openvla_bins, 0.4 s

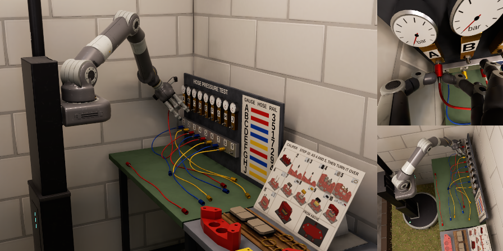R -59 -111 2735, 57 57 59, 32 51 -80, 9, tips 0 -19 159, 30 95 176, 0 13 160, -30 95 176. Base. Camera 830, -1 -97 -26

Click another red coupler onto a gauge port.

135 126 131 128 128 128 0 128 128 128 128 128 128 128 128 128 128 128 128 128 128 128
